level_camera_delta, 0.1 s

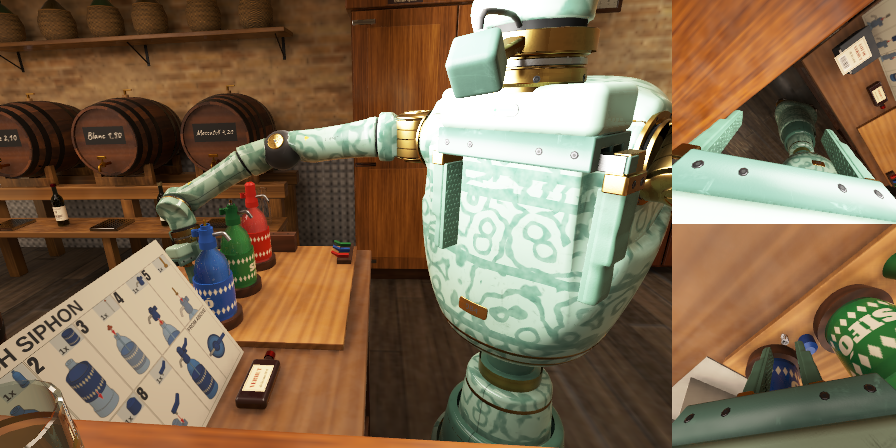R -349 452 876, 21 97 -10, 53 -3 85, 31. L 127 123 271, 0 100 0, -56 0 83, 110. Base. Camera 531, -1 33 95, 100 4 0

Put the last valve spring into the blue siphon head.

R505519499 L500500500 B500500500
